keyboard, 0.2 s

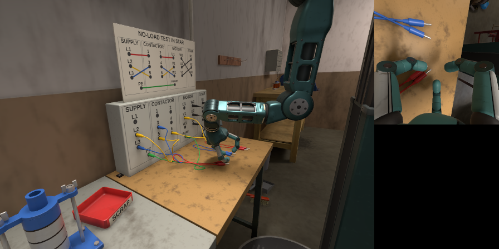R 171 341 690, 52 85 5, 51 -26 -82, 42, tips 0 -30 136, 22 13 135, -27 16 137. Base. Camera 381, -1 27 96, 100 4 0

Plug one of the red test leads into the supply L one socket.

> r5 x1 thumb 0 1 0 middle 1 0 0
